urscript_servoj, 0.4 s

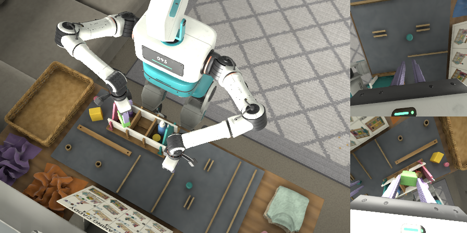R joints 119 21 -97 99 -63 90 -69, 400 -46 245, 1 0 -100, -57 -82 0, 55. L joints 121 44 -125 103 -71 74 -39, 461 239 128, 0 0 -100, 100 3 0, 24. Torso joints 289. Base. Camera 903 443 1583, -40 -20 -89, -49 87 3
servoj([2.0737, 0.3646, -1.6844, 1.7254, -1.1038, 1.5714, -1.1959]) # right
rq_move(146) # right
servoj([2.1077, 0.7757, -2.1783, 1.7959, -1.2424, 1.2924, -0.6852]) # left
rq_move(208) # left
set_torso([0.289])
set_base([0.000, 0.000, 0.0000])

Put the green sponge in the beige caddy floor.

servoj([2.0161, 0.2853, -1.5894, 1.9246, -1.1318, 1.5270, -1.4213]) # right
rq_move(171) # right
set_base([0.000, 0.000, -0.0002])
